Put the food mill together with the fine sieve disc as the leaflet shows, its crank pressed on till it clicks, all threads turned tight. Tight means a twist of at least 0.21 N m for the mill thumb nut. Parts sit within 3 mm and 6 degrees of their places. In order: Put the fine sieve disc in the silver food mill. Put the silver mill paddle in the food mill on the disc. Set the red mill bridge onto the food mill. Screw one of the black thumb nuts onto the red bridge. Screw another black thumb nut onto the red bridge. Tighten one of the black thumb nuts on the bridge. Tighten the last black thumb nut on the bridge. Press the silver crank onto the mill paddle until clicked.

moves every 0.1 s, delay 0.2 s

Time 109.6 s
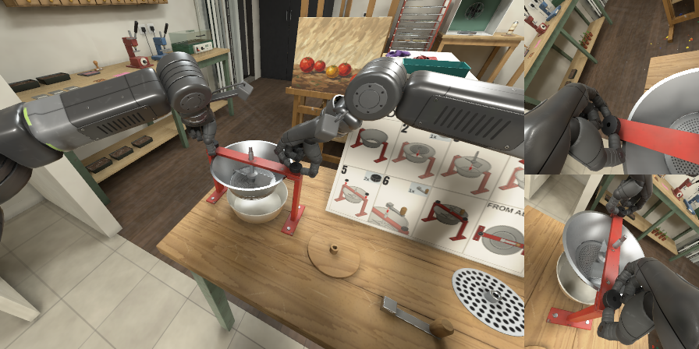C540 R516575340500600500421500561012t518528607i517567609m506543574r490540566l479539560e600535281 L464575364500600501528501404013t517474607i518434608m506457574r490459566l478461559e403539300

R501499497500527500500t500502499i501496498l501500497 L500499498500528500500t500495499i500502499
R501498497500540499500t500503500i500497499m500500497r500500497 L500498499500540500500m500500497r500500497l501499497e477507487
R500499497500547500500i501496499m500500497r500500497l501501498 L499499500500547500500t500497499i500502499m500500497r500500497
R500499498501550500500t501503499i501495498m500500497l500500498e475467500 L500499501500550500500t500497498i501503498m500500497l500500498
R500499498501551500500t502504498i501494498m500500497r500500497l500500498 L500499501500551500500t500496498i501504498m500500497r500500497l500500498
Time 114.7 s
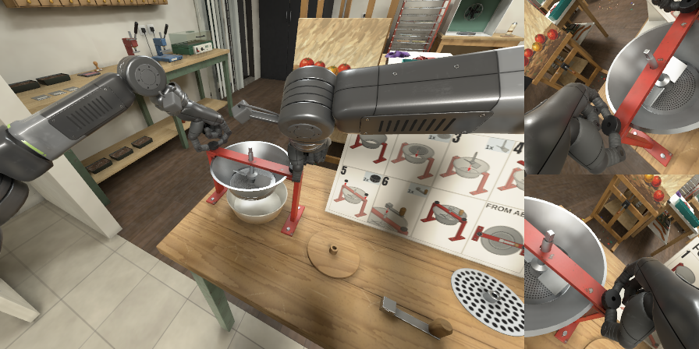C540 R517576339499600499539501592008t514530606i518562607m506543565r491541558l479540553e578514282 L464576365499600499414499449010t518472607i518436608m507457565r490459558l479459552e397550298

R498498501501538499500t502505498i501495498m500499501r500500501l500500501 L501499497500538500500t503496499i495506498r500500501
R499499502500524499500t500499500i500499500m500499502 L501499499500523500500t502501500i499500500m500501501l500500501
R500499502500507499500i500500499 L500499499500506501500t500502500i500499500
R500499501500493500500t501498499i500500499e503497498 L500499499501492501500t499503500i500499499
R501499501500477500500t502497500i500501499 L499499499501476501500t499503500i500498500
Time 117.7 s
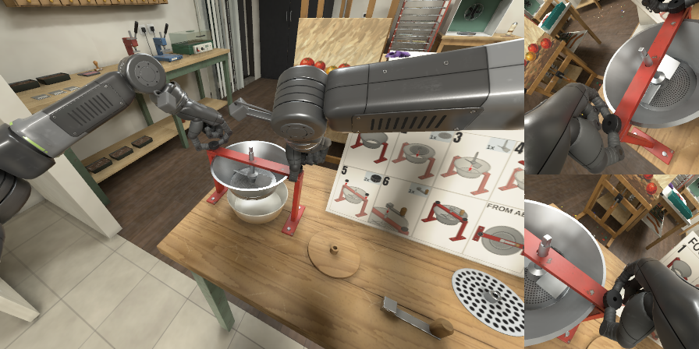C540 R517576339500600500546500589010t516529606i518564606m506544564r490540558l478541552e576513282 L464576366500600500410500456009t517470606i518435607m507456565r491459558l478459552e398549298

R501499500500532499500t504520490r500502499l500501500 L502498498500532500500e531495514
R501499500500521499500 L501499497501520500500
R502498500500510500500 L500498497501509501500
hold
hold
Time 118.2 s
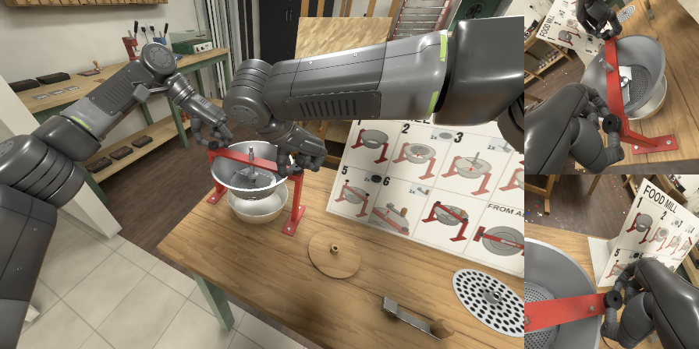C540 R517576338500600500590500543010t515529606i518564607m506545563r490542556l478542551e559514285 L465576365501600500402501519010t517470606i518435607m507455563r490458556l478458551e413549306

R501499499500500500500 L501498498500500500500
hold
hold
hold
R501499499 L501499498500500500500
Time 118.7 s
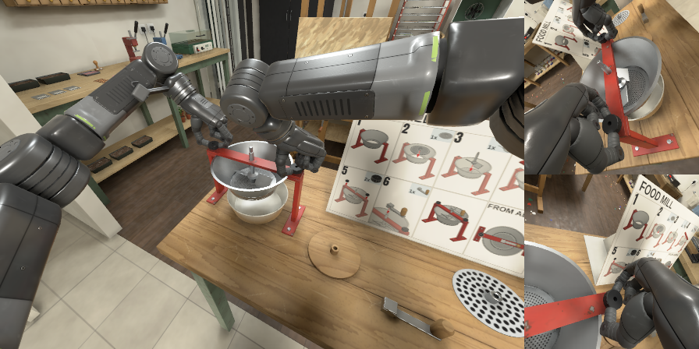C540 R517576338500600500591500541010t516530606i518564607m506545563r490543556l478542551e559514285 L466576365501600500402501522010t517470606i518436607m507455563r490458556l478458551e414549307

hold
hold
R501499499
Rt505518491i503484492 Lt503482491i503516492r500499500
Rt502509496i501492497 Lt501491496i501508497
Rt499500500i500499500 Lt499500500i500501500r500501500
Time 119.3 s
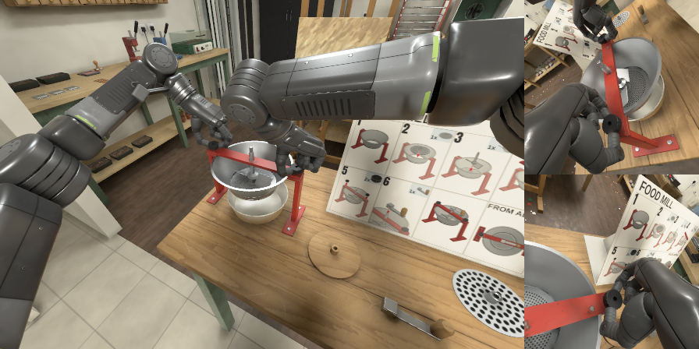C540 R517576338500600500591500541010t516530606i518564607m506545563r490543556l478542551e559514285 L466576365502600499403502522010t517470606i518436607m507455563r490458556l478458551e414549307

Rt499499500i500501500 Lt500501500i500499500r500501500
Rt499498500 L501499499t500502500i500499500
Rt499498500i500501500 L501499499t500502499i500499499
Rt500497500i500501500 Lt500502499i500498499
Rt500498499i500502499 Lt500502500
Li500499500
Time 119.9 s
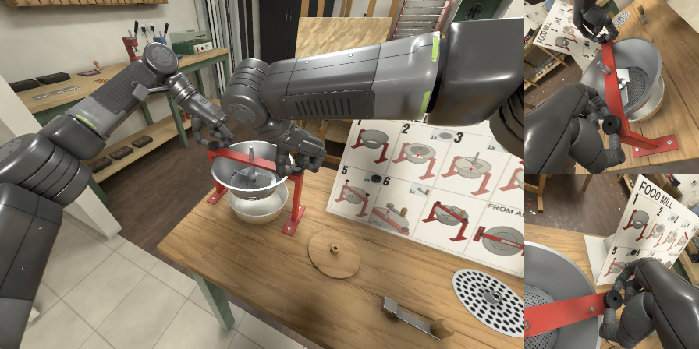C540 R517576338500600499591500540014t516527606i518567607m506545563r490543556l478542551e559514286 L466576365502600499403502522014t517473606i517434607m507455563r490459556l478458551e414549307

R501499499500497500500t500499500i499501500m500499504r500500503l501498502 L500499498501496501500
R501498500501492500500t501500501m500499507r500499504l500499503 L499499498501491502500m500501504r500500503l500501501
R501498501501481500500t501500501m500498507r500498507l500498505 L498499498500480502500i500499501m500501506r500501504l501503503
R501498501500468500500i500500501m500500506 L499498498500467501500m500500506r500499505l501502505
R502499500500457500500m500500504r499501503e537497492 L499498498500456500500m500500506r500501505e463500480
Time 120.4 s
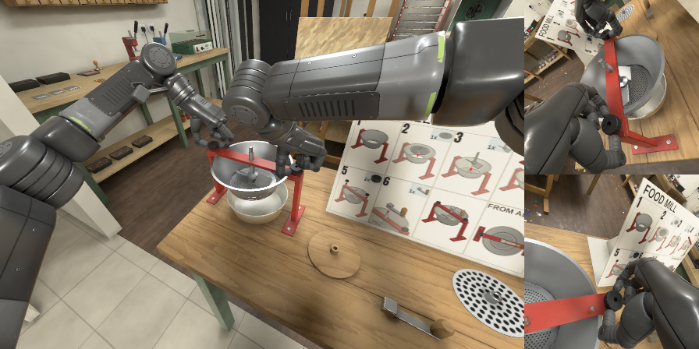C540 R517576338500600499589500545016t516525606i517569607m506544567r490542558l478541553e560514285 L465576365500600500401500517017t517475606i517432607m507455564r490459557l478459552e412549306

R502499499500451501500r500500502l501500502 L499498498501451499500m499500505r500501504
R502498499500451501500r500500502 L500498498501450499500m499501504r500501503l500500502
R502499500500453501500i500499500m500500501r500499503l501500503e544512491 L501499498500452499500r500500503l500500503
R502499500500462501500i500495500 L501499499500462499500t501495500m500500501e491490492
R501500500500475500500 L501499499500475499500
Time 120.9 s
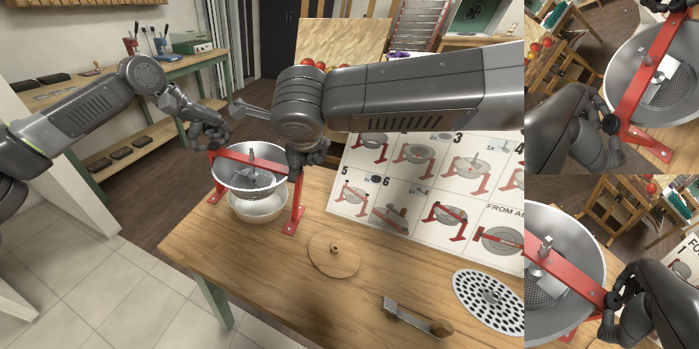C540 R517576339500600499530500595016t517525606i517569608m506543573r490541565l479540558e579514282 L464576365500600501420500440017t517475606i517431608m506457573r490460565l478461557e396549297

R500499499500487500500i501495500 L500498499500487500500
Rt500501500i500499500 L500498499500495500500t500499499i500503499r500500499
Rt501510497i502492496m500500498r500500498l500500498 Lt500492496i501510496m500500497r500500497l501500498
R501499499t502517493i503485491m500500497r500500497 Lt501485493i502516493
R501499499501503500500t502521491i504482489m500500497r500500497l500500497 L502498499500503500500t502482492i503516492m500500497r500500497l501500497
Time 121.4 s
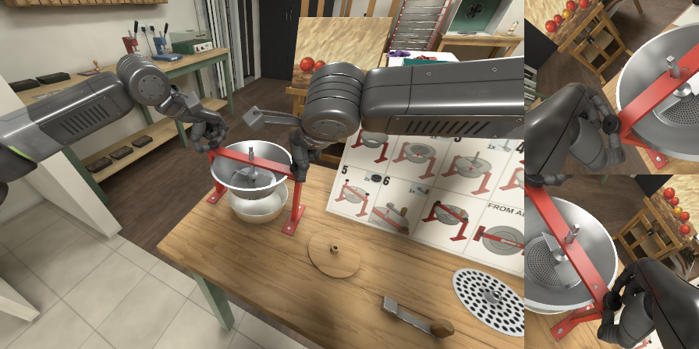C540 R517576339501600499498501600013t517525607i518564608m506543574r490541566l479539560e588517280 L464576365500600501443501418013t517472606i517433607m506456574r490460566l478461559e393546294

R501498499501508500500m500500497r500500497 L502498499500508500500t502482492m500500497r500500497
R501498499500519500500t502521491i504482490m500500497r500500497l501501498 L502498499500519500500t502480491i503517492m500500497r500500497l501500498
R501498499500533500500t503520491m500500497r500500497l501501498 L502498499500533501500m500500497r500500497l500500498
R501498499500544500500m500500497r500500497l501501498e459487508 L503498500500544501500m500500497r500500497l500500498
R501499499500550500500m500500497l500500498 L503499500499550500500m500500497l500500498
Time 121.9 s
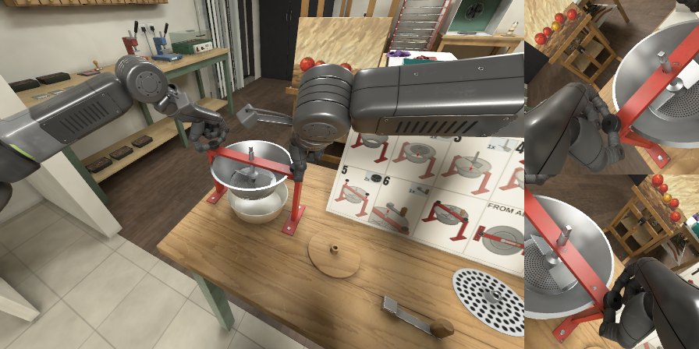C540 R517576339500600499517501599010t516529606i518563607m507543569r490541562l479540556e586516280 L464576365500600501429500429009t517469606i518435607m506456568r490460561l479461556e393547295

R501499499500551500500m500500497r500501497l500500498 L503499499500550500500m500500497r500499497l500499498e533503522
R501499499500549499500 L503499499500548500500
R501498499500538499500m500501498r500501498l500501498 L502498498501538500500i503518490m500499498l500499498
R501498499500526499500e475504505 L502499498500526500500
R501498499500514500500m500501498r499501498 L501498497500514501500r500499499l500499499
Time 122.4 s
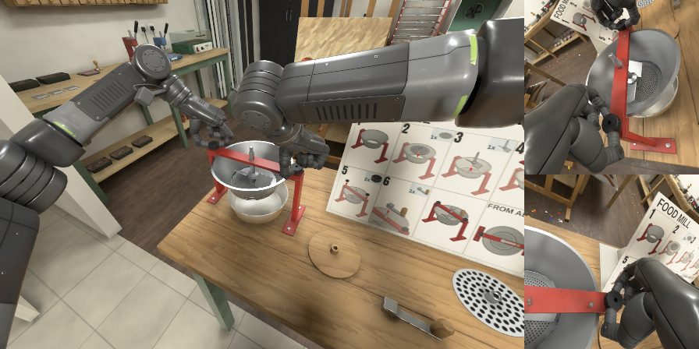C540 R517576339500600500579501561009t515529606i518563607m507543565r490541558l479541553e565513285 L465576365500600500400500496009t517469606i518435607m506456564r490459557l479460553e406550303

hold
R502499499500502500500 Lt510483491r499498499
Rt508520490r500501499l500500499
hold
R501499498500500500500 L501498498500500500500t511483490i491516489
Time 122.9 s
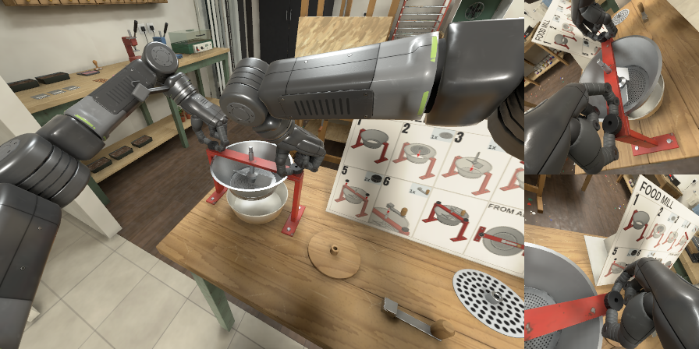C540 R516576338500600500592500540010t513529606i518563607m507545563r490542556l478542551e558514285 L465576365501600500402501522005t512467605i530438606m506455563r490458556l478459551e414549306

hold
Lt512483489i494518488
Lt509482489i498519489
Lt506482489i501518490
R501499499500500500500 L501498498500500500500t501482490i503517491
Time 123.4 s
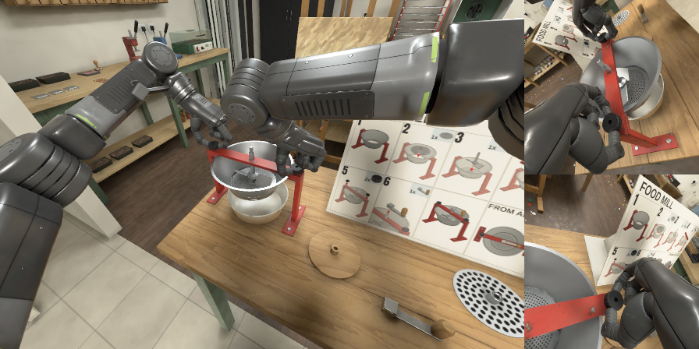C540 R517576338500600500591500540009t514529606i518563607m507545563r490543555l478542551e559514285 L465576365501600499402501522008t521468606i518435607m506455563r490457556l478459551e414549307

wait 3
Rt505514494i502487494 Lt500487494i502512494
Rt502504499i501496499 Lt500496499i501504499
Rt500499500i500500501 Lt500501500i500499500
Rt500498500i500501500 Lt500501500
Rt500498499 Lt500501499i500499499
Rt500498499i499502499 Lt500502500i500498500
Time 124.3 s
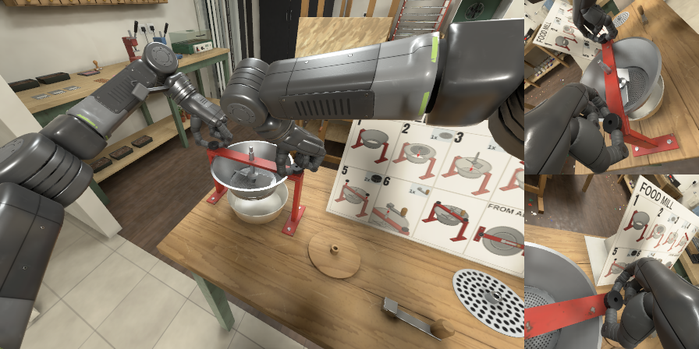C540 R517576339500600500591500541012t513528607i518565609m507545563r490543555l478542551e559514286 L465576366502600499403502523011t522471606i517434607m506455563r490457556l478459551e415549307

R501499498t500497499i499503499 Lt500503500i499497500
Rt500497500 Lt500503500
Rm500500501 L500499499501498501500i500500499m500500501
R501499499500497500500t502500500i500501500m500499505r500499502l500499501 L500499498501493501500t497501500i500501500m500501505r500502503l501502503
R501498500500490500500t503501500m500499506r500498506l501498505 L500499497501486501500t496500500m500502507r500502506l501502506
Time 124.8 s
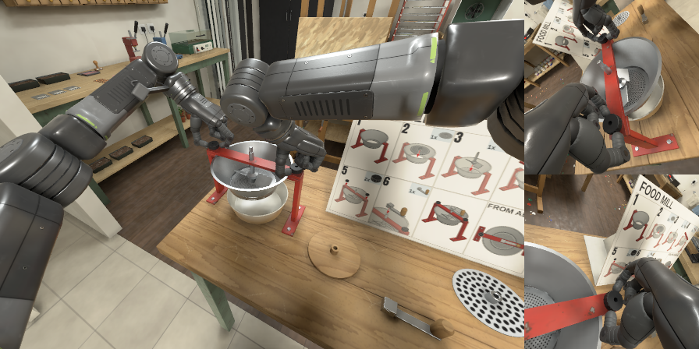C540 R517576339500600500591500540017t513524606i517568607m507545563r490543555l478542551e559514286 L465576366501600499402502522017t523475606i517431607m506455563r490457556l478459551e414549307

R502498500500479500500m500500506r500499504l501499504 L499499497501474501500t496500500i500500501m500501507r500501504
R502498499500470501500m500500506r500499506l501499506 L500498498500462501500m500500506r500500502l500500502
R502499499500463501500m500500505r500499505e533497492 L500498498500453500500t498500500r500500502l500500502e464497478
R501499499501460501500r500499505l500499504 L500498498500449499500
R501498499501461500500r500500502 L500498497501450499500r500500502
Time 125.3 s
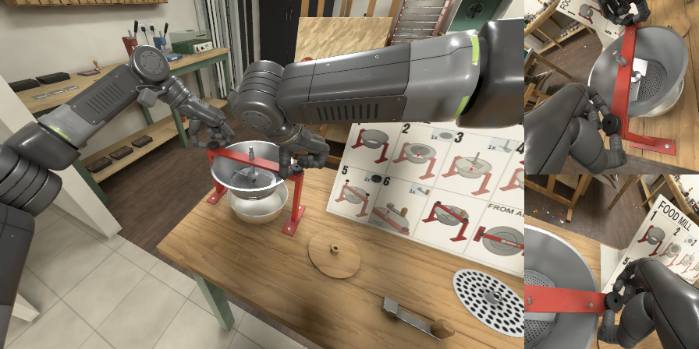C540 R517576339500600499574500567017t516525606i517569607m507544571r490541562l479539557e565513285 L465576365499600500402499480016t518475606i517431608m506457573r490459561l478461556e404550302

R502499499500465500500i500497500m500500501r500500501 L501499498500456499500t500497500i500503500m500500501r500501504l501500502
R502499500500475500500i500495500 L501499499500469499500t500495500i500505500
R501500500500485501500 L500499499500481500500r500500502
Ri500495500 L500499499500491500500t500501500i501505500
R500499499500498500500t500501500i500499500 Lt501497499i501504498m500500499
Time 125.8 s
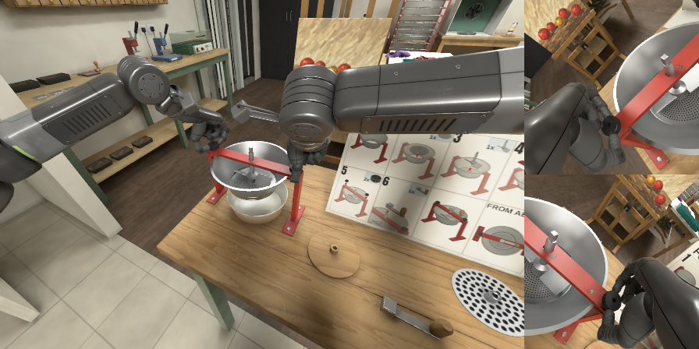C540 R517576339500600500526500597015t516525606i517565607m507543574r490540566l478539559e581515282 L464576365500600500439500421012t517473606i517434608m506457574r490460566l479461559e393547295

Rt501509498i501493497m500500498r500500499l501501499 Lt501489496i502511494m500500497r500500497l500500498
R500498498500501500500t502517494i503486492m500500497r500500497l501500497e498497499 L500499498500501500500t502482492i503516491
R501498498500504500500t503520491i504482489m500500497l501500497e496496499 L501498498500506500500i503515492m500500497r500500497l501500497
R501498499501509500500t502519492m500500497r500500497l501500497e491496501 L501498499500513500500t503483493i503516492m500500497r500500497
R500498499500518500500t503520491i504481490m500500497r500500497l501501497 L502498499500526500500m500500497l501499498
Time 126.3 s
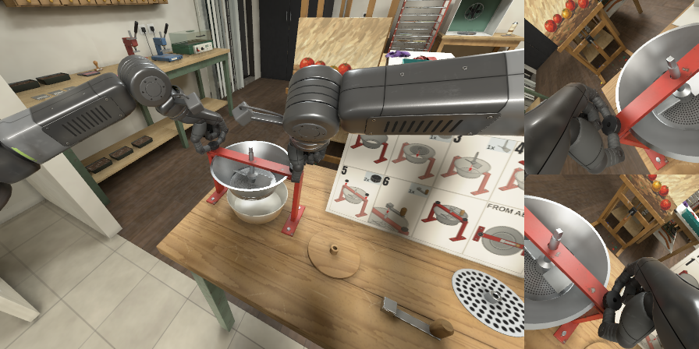C540 R517576339500600499523500597010t517528606i518563607m507544572r490540564l479539558e583516281 L464576365500600500442500418010t517471605i518436607m506457571r490460564l479461558e393546294

R500498499500527500500t503520491m500500497 L502498499500538500500m500500497r500500497l500500498e511505509
R501498499500533500500m500500497r500500497l500500498 L502498499500547500500i502517491m500500497l500500498
R501499499501536500500m500500497l500500498 L502498499500551500500m500500497r500499497l500500498
R501499499500535500500i504481489m500500497r500501497l500500498e467500507 L502499499501549500500
R501499498500531500500 L502498498501544500500t502482491i503519490m500499497r500499498l500499498
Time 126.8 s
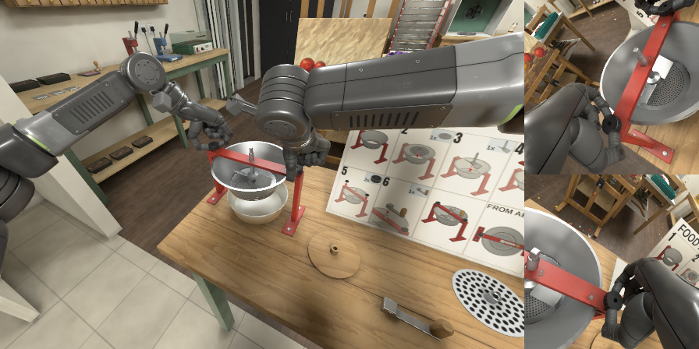C540 R517576339500600500559500581009t513529606i518562607m507544567r490540559l479540554e574513283 L465576365500600500407500463009t518470606i519436608m506457567r490460560l479460554e397549298

R502499498500523500500m500501498l500501499 L502498498501532500500r500499498l500499498
R502499498500514499500 L501498498500520501500t501482491
R502499498500507499500t510519490i503482490m500501498r499501499l500501499 L501498498500509501500m500499499r500499499l500499499
hold
L500498498501500500500t501481491i504520489r499499499
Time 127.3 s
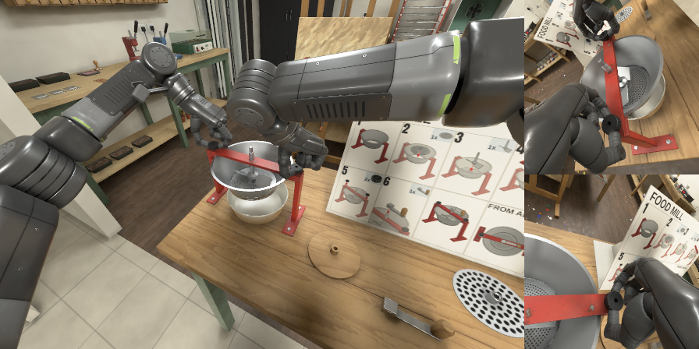C540 R517576339500600500586500552009t510529606i519562607m507545564r490541557l479541552e562514285 L465576365500600500402500520009t519470606i517436608m506456563r490458557l478459552e412550306

Rt511519489r500502499l500501500
hold
Rt511519491 Lt501482491i503519489
Rt505509496i501491496r500499500 Lt501491496i501510495
Rt499500500i500499500l500499500 Lt501500500i499500500
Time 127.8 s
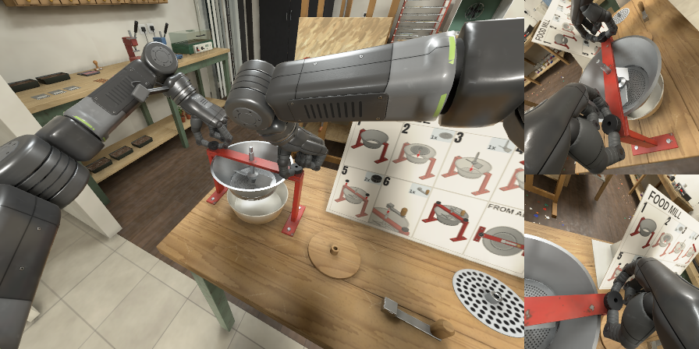C540 R517576339500600500586500551009t511530606i519563607m507545562r490543556l478542551e562514285 L465576365500600500402500521010t518470606i519436608m506455563r490458556l478458551e413550306

R501499499t499499500i500501500 Lt501501500i499500500
Rt500498500 Lt501502500i500499500
Rt501497499i500501499 Lt500503500i500499499
Rt501496499i500502499 Lt500504499i499498499
Rt500496500i499503500 Lt500503500
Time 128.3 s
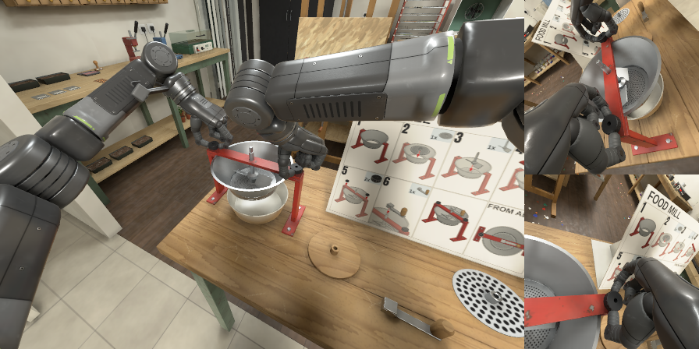C540 R517576339501600500586500551012t510528607i519565608m507545562r490542556l478541551e561514285 L465576365500600500402500521013t518472607i518433608m506455563r490458556l478458551e413549306

Rt500498500 Lt500501500
R501499499500498500500t503500500i499502500m500499504r500498502l500500502 L501499499500497500500m500501505r500502503l500500502
R501499499500495500500t504501500m500499506r500499506l501499503 L500499499500492500500m500502507r500502506l500501503
R502499499500487501500t505501500i499501500m500500507r500499505l501498506 L500499499500481500500t499500500m500502508r501502506l501503504e480500491
R501499499500478501500m500500506 L500498498500468500500m500500506r500500503l501502505
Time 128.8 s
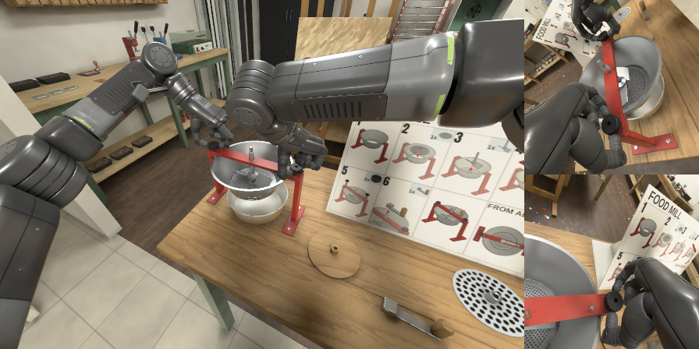C540 R517576339501600500585500552017t512524606i518568607m507544565r490541557l478541552e561514285 L465576365500600500402500518017t518475606i517431607m506456565r490459558l478459552e413550306

R501498499500470500500t503500500m500500505r500500502l500500503e526498494 L499498498500456500500r500500502
R501498499501466500500r500500502l500500502 L499498498500451500500r500500502
R502498499500465500500r500500502 L500498498500450500500m500500501r500500502l500500502
R502500499500467501500m500500501r500500502e532505493 L501499498500452500500m500500501r500500503
R502499500500474501500r500500502l501500501 L501499499501462499500t501495500m500500501
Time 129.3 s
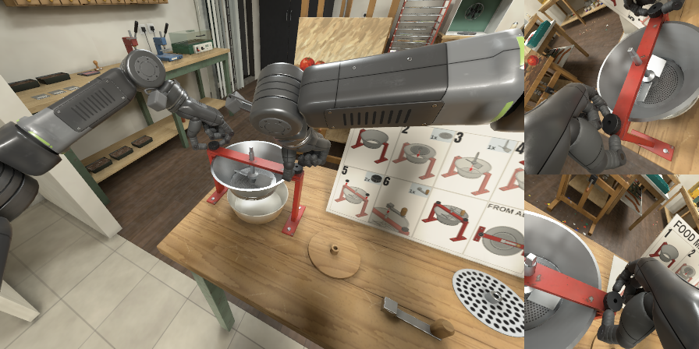C540 R517576339500600500554500584017t517524606i517569608m507544573r490540563l478539558e572513283 L464576365499600500411499454016t517475606i517431607m506456573r490460564l478461558e399549299

R501499500500483500500r500500502 L501499499501475499500
R500499499500491500500 L500499499500486499500t500497500
Rt500501500 Lt500496498i500505498m500500499r500500499
Lt501489495i502512495m500500497r500500497l501499498
Lt502482492i503517492
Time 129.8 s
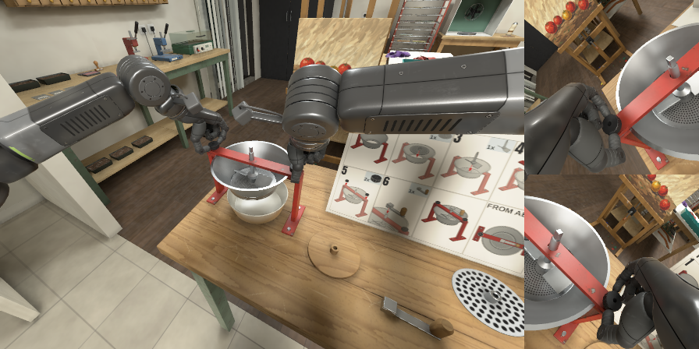C540 R517576339500600500522500597017t517524606i517569608m507544574r490540566l479539559e583515281 L464576365501600501443501418014t517473607i517431607m506456574r490460566l478461559e393546294

L502498499500504501500t502482491i503516492m500500497r500500497l501499497
L502497499500509501500t503481492i503517492m500500497r500500497
L503497499500520500500t503481492m500500497l500500498
L504497499500533500500i503517492m500500497r500500497l500500498e508505507
L504498498500544500500t503482491m500500497l500500498e514506511
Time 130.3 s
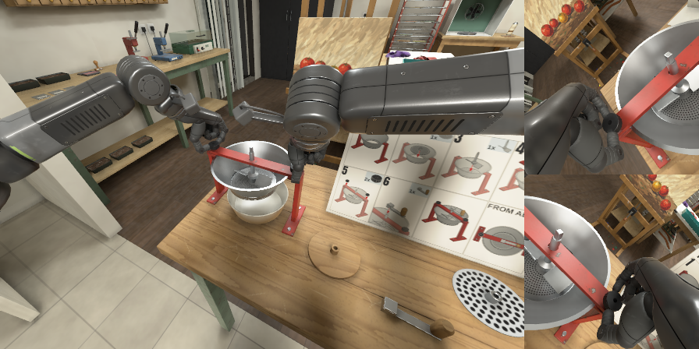C540 R517576339500600500523500597017t517525607i517569608m507544574r490540566l479539559e583515281 L464576365500600501439500420008t516469605i518436606m506456570r490460562l479460556e393546294

L504498498500551500500i504518491m500500497r500499497l500499498
L505498497500552500500
L505498496500550500500i504518490m500499498r500499498l500499498
L504498495500540500500
L503498495499527500500
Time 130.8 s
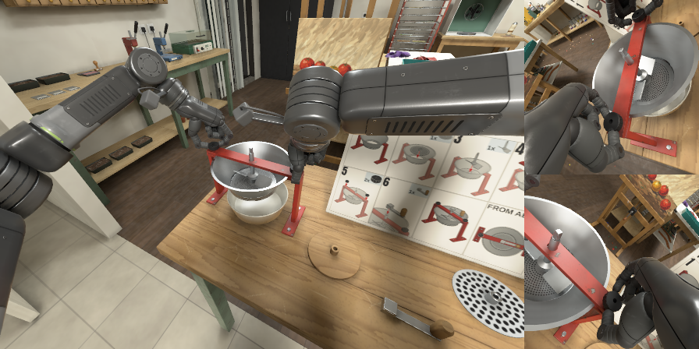C540 R517576339500600499523500597017t517524607i517569608m507544574r490540566l479539559e583515281 L465576366500600501401500487007t518468606i518436607m506456565r490459558l478459553e402549300

L502498494499516500500m500499499r500499499l500500499
L501498494500508500500
Rt499501499
Lr499499499
hold
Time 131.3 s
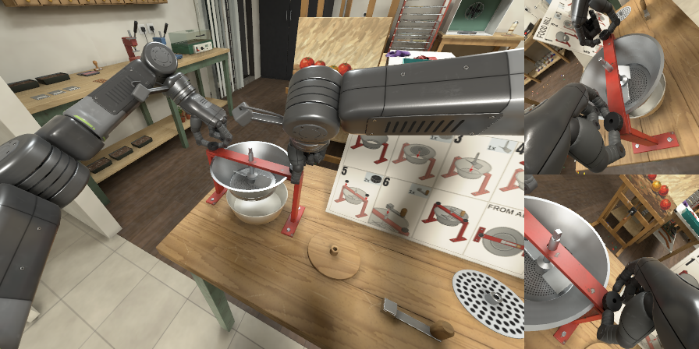C540 R517576339500600500523500597017t517524607i517569608m507544574r490540566l479539559e583515280 L465576366500600500402500520008t519468606i518435607m506455563r490458556l478458551e413549306

L501498498500500500500
hold
Rt500501500
hold
L501499498500500500500
hold
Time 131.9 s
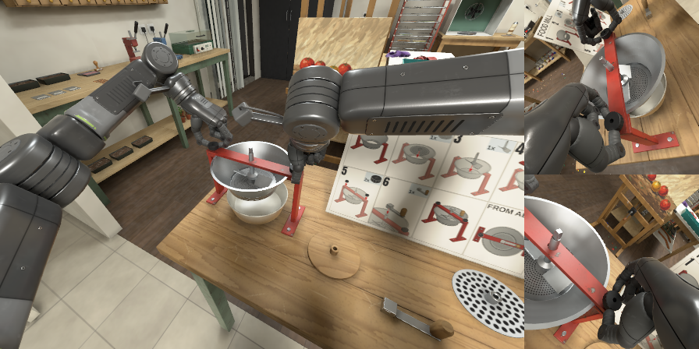C540 R517576339500600500523500597016t516525606i517569608m507544574r490540566l479539559e583515280 L465576366500600500402500519007t519468606i518436607m506455563r490457556l478458551e414549307

Rt501500500
hold
L501499499500500500500
Lt499484491
hold
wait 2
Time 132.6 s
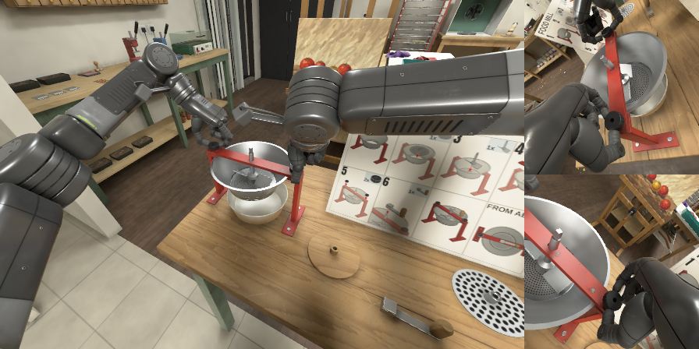C540 R517576339500600500523500597016t517525606i517569608m507544574r490540566l479539559e583515281 L465576367499600500401499517007t519467606i518436606m506455563r490457556l478458551e414549307

Lt500492496i502509496
Lt501500500i500501500
Lt500501500i500499500
Lt500501500i500499500
Lt500502500i500499500
Lt500503500i500498500
Lt499503500i499497500
hold
Lt499502500i500499500m500501504r500502502l500501501
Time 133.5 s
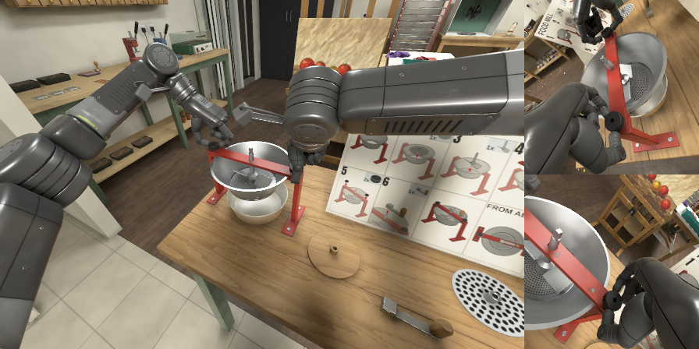C540 R517576339500600500523500597016t517525606i517569608m507544574r490540566l479539559e583515281 L465576367499600500402499518013t519471606i518433607m506455563r490457556l478458551e414549307

Lt499502500m500502507r500502506l501502505
L500498497m500502508r500500505l500501504
L500498493500499500500i500500501m500500506r500500503l501501503
R500499499 L500498493500493499500m500500504r500500502l500500502
L500498495500484499500r500500502
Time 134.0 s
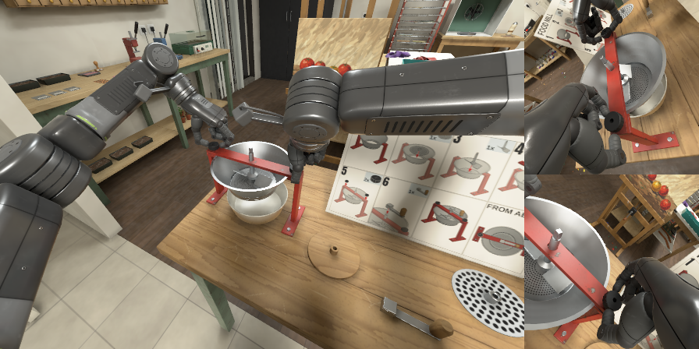C540 R517576339500600500523500597016t517525606i517569608m507544574r490540566l479539559e583515281 L465576367499600500402499518015t517474606i517431607m506457571r490459561l478460555e414549307

L500498498500477500500r500500502l500500502
L500499499500474500500m500500501r500500502
L500499499500478500500t500495501i500505500r500501503l501501503
Rt500499500 L500499498500485500500
L501498499501492500500t500496500i500505500
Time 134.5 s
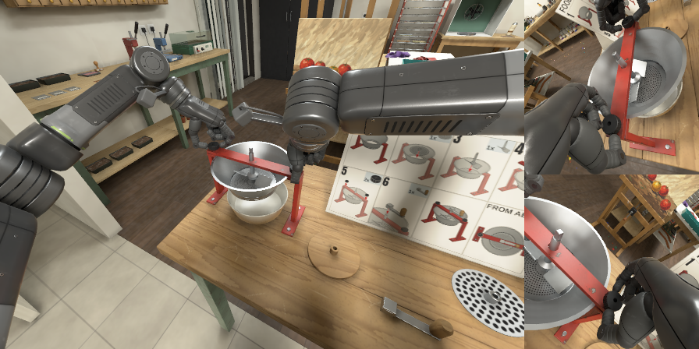C540 R517576339500600500523500597016t517525606i517569608m507544574r490540566l479539559e583515281 L465576365500600500401500485015t517474606i517431608m506457574r490459564l478461558e404551303

Lt501499498i501504498
L501499499500499500500t501491495i502511494m500500497r500500498l501499498
Rt500501500 Lt502483492i504517490r500500497
L501498498500502500500t502481491i504518489m500500497l501500497
L501498498500505500500t502480491i503519490m500500497r500500497l501500497
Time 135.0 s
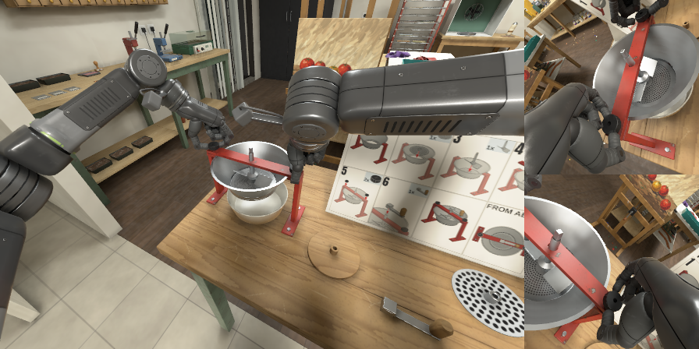C540 R517576339500600500523500597017t517524606i517569608m507544574r490540566l479539559e583515281 L465576365500600500403500475010t517471606i518435607m506457573r490460565l479461559e401551300

L501498498500511500500m500500497r500500497e509497505
L501498498500519500500m500500497r500500497l500500498
L502498498500525500500m500500497r500500497l500500498
L502498498500527500500
R501499499 L502498497500524500500i504520489m500500497r500499497l500499498
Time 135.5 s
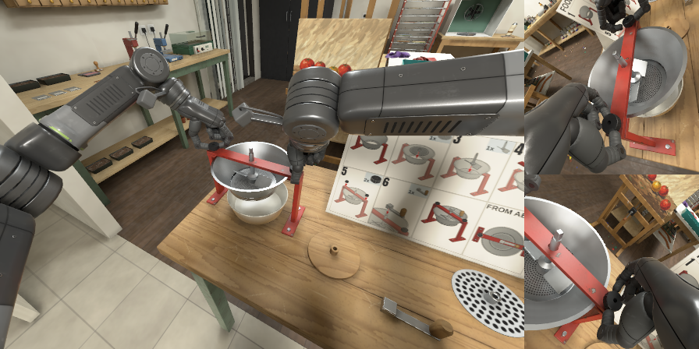C540 R517576339500600500523500597017t517525606i517569608m507544574r490540566l479539559e583515281 L465576366500600500401500489009t519470606i517435608m506457568r490460561l479461555e404551302

L502498496500517500500
L501498495500510501500
Rt500501500 Lt501483491m500499498r500499499l500499499
L500498494
hold
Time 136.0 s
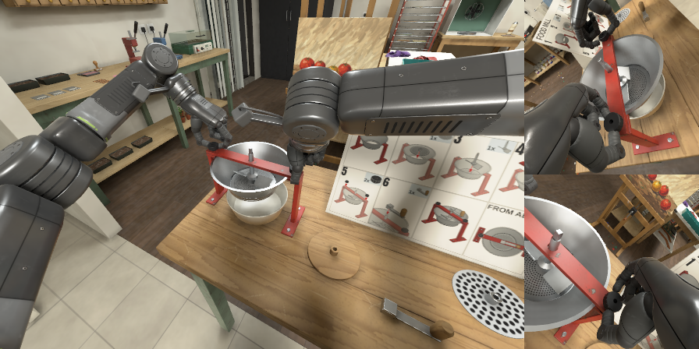C540 R517576339500600499523500597017t517524606i517569608m507544574r490540566l479539559e582515280 L465576366500600500402500522007t519468606i518436608m506457564r490459557l478460552e414550306

Lm500499499r500499499l500499499
L501498497500500500500
Rt500502500
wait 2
Rt500501499 L501499498500500500500
hold
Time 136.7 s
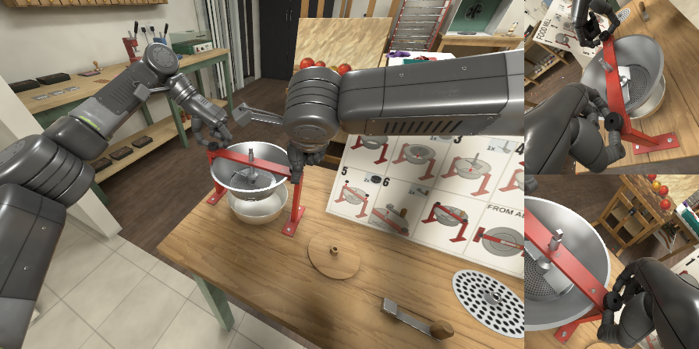C540 R517576339500600500523500597017t517525607i517569608m507544574r490540566l479539559e583515280 L465576366501600499402501521008t519468606i518436608m506455562r490458556l478458551e415550307

hold
hold
L501499498500500500500
hold
hold
Rt500501500
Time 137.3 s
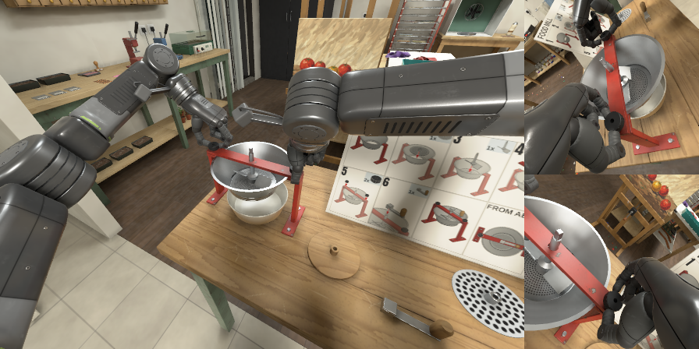C540 R517576339500600500523500597016t517525606i517569608m507544574r490540566l479539559e583515281 L465576367501600499402501520007t519468605i518437608m506455562r490458556l478458551e415550307

hold
Lt499491496i501511495
Lt500499500i500501500
Lt500501500i500499500
Lt500501500i501499500
Lt500502500i501499499
L501499499t500503500i500498499
Lt500504499i500497499
Lt500504499i500497500
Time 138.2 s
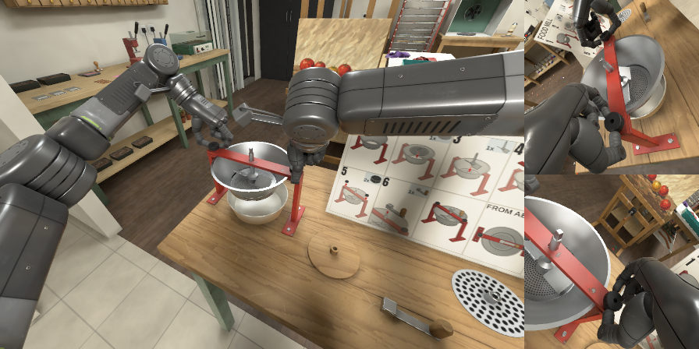C540 R517576340500600500523500597016t517525606i517569608m507544574r490540566l479539559e583515281 L465576367501600499402501521012t519471606i518434608m506455562r490458556l478458551e416550308

Lt499502500i500498500m500501504r500502502l500501501
Li499499501m500501506r500502506l501502505
L500498497501499500500t498500501i499500500m500500506l500501503
L499498495501497501500m500500506l501501505
Rt500500499 L499498494501492501500m500500505r500500502l501501504
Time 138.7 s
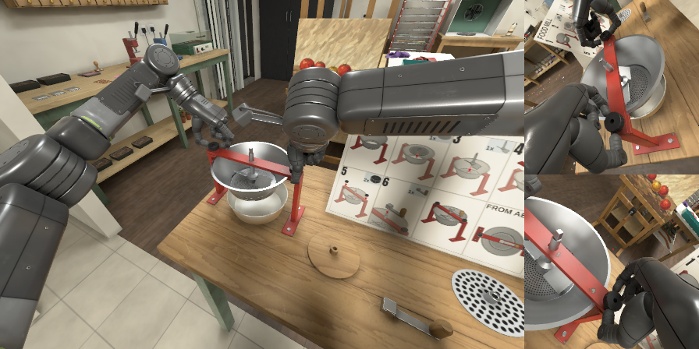C540 R517576340500600500523500597016t517525606i517569608m507544574r490540566l479539559e583516281 L465576367501600499402501521017t518475606i518431608m506456567r490460560l478460554e416550308

L500499495500484501500m500501504r500500502
L500499497500476500500m500501503r500500502l500500502
L500498498500473500500r500500502l500500502
Rt500501500 L500498499501477499500t500495500i500505500m500500501r500500502
L500498499501484500500
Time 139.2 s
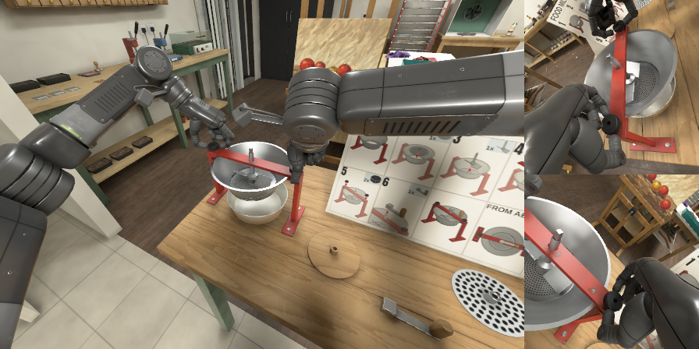C540 R517576340500600500523500597017t517525606i517569608m507544574r490540566l479539559e583516281 L465576365500600500400500495016t517475606i517431607m506457574r490460564l479461559e407551304

L501499499500490500500i500505500
Lt500500499i500502499
Lt501492496i502510495m500500498r500500498l500500498
Lt502484492i503516491m500500497r500500497
Rt500500501 L500498499500502500500t503481491i504518490m500500497l501500497e501497500
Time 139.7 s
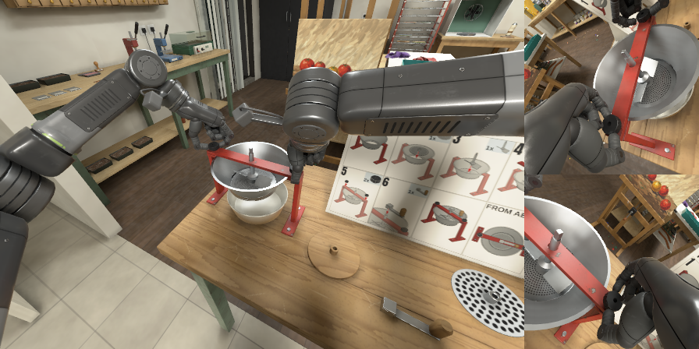C540 R517576340500600500523500597016t517525606i517569608m507544574r490540566l479539559e583516281 L465576366500600500404500474012t517472606i517434608m506457574r490460565l479461560e401552301

L500498499500505500500t503481491i504519490m500500497r500500497
L501497499500510500500m500500497r500500497l501499497
L501498498500518500500m500500497r500500497
L502498498500524500500t501481491m500500497r500500497l500500498
Rt501501499 L502498498500527500500m500500497r500499497l500500498
